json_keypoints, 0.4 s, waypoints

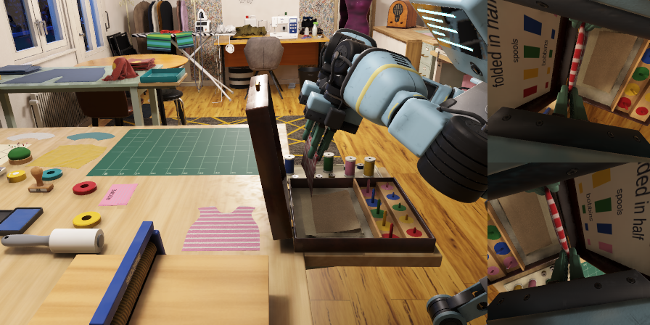R 565 -48 188, 34 -1 -94, 94 1 34, 6. L 560 62 186, 34 0 -94, -94 1 -34, 6. Base. Camera 652 885 523, 7 -91 -40, -100 -6 -3
{"right": {"points": [524.1, -45.9, 300.6, 552.7, -47.6, 183.3, 577.0, -47.5, 192.1]}, "left": {"points": [520.0, 62.1, 299.2, 548.0, 61.6, 181.8, 572.8, 61.5, 190.6]}, "base": [0.0, 0.0, 0.000]}

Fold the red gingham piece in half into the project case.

{"right": {"points": [526.0, -45.5, 292.5, 554.7, -47.1, 175.3, 577.5, -47.0, 183.4]}, "left": {"points": [521.9, 62.3, 291.2, 549.7, 61.8, 173.8, 573.5, 61.7, 182.1]}, "base": [0.1, 0.4, 0.000]}
